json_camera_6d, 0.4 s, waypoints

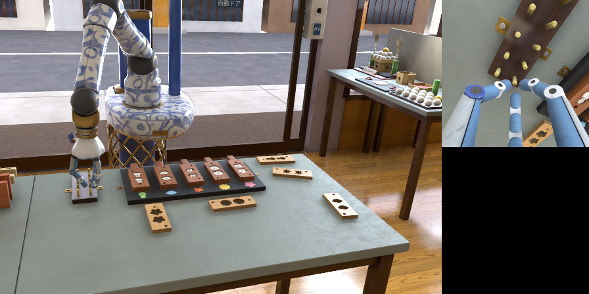R -389 105 1302, -5 92 38, 95 -7 30, 16, tips 0 -16 146, 14 8 147, -14 8 146. Base. Camera 664, 5 -93 -37
{"arm": {"position": [-0.389, 0.105, 1.302], "rotation": [-0.303, -0.378, 0.875, 0.952, -0.073, 0.298], "gripper": 0.016, "thumb": [0.000, -0.016, 0.146], "index": [0.014, 0.008, 0.147], "middle": [-0.014, 0.008, 0.146]}, "base": [0.000, 0.000, 0.000]}

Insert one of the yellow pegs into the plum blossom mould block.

{"arm": {"position": [-0.393, 0.124, 1.310], "rotation": [-0.303, -0.378, 0.875, 0.952, -0.073, 0.298], "gripper": 0.016, "thumb": [0.000, -0.016, 0.147], "index": [0.014, 0.008, 0.147], "middle": [-0.014, 0.008, 0.147]}, "base": [0.000, 0.000, 0.000]}
